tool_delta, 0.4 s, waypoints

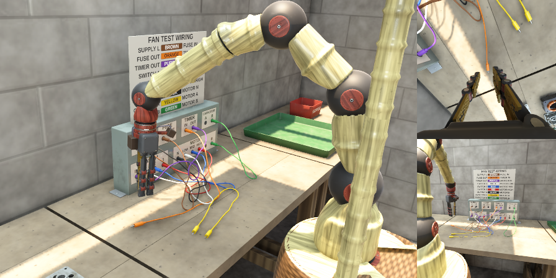R -174 548 1052, -5 100 -2, 49 1 -87, 34. Base. Camera 681, 1 35 94, 100 -4 0

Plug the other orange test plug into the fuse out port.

R498503548500499491500 B500500500
